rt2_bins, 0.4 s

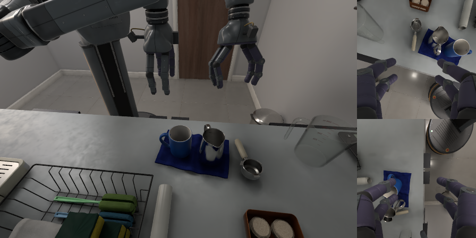R 635 -20 223, 0 0 -100, -71 71 0, 97, tips 22 -58 176, 22 58 176, -22 58 176, -22 -58 176. L 795 162 224, 29 -17 -94, -50 -87 0, 98, tips 23 59 176, 22 -59 176, -22 -58 176, -22 58 176. Camera 1064 -288 510, -58 44 -68, 62 78 -2

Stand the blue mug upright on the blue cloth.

1 128 128 128 128 128 128 91 128 128 128 128 128 128 128 128 128 128 128 128 128 128 128 128 128 128 89 128 128 128 128 128 128 128 128 128 128 128 128
